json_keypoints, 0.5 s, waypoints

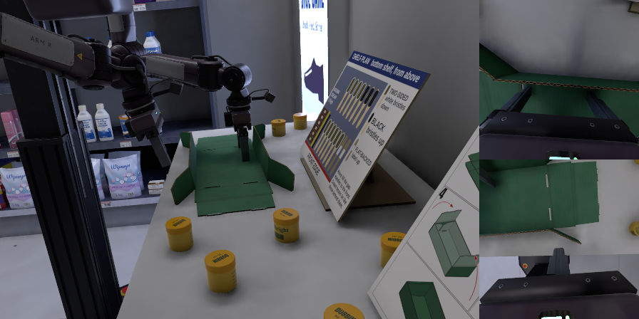R 196 -175 90, 24 2 -97, 5 -100 0, 0. L 378 66 15, 1 0 -100, 5 -100 0, 110. Base. Camera 353 -1036 389, 1 94 -34, 100 -4 -8
{"right": {"points": [166.4, -177.2, 205.9, 195.1, -165.1, 89.6, 196.2, -185.1, 89.5]}, "left": {"points": [377.6, 65.5, 134.8, 381.4, 0.8, 14.8, 375.3, 130.4, 14.8]}, "base": [0.0, 0.0, 0.000]}

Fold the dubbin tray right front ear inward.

{"right": {"points": [186.1, -197.7, 156.1, 214.3, -185.7, 39.6, 215.3, -206.1, 39.6]}, "left": {"points": [376.1, 65.2, 122.7, 379.2, 0.5, 2.6, 374.2, 130.4, 2.9]}, "base": [0.2, -0.3, 0.000]}
